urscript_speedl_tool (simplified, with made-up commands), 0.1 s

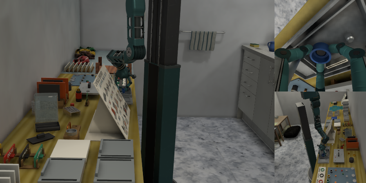R -82 584 2097, -5 99 16, -92 2 -39, 38, tips 0 -27 152, 25 14 151, -24 14 151. Base. Camera 620, 1 27 96, 100 -3 0

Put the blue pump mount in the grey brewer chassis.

speedl(in_tool([0.004, 0.000, 0.023, 0.00, 0.00, 0.00]), a=5)
rq_move(215)
set_thumb([0.000, 0.000, 0.000])
set_index([0.000, 0.000, 0.000])
set_middle([0.000, 0.000, 0.000])
set_base([0.000, 0.000, 0.00])
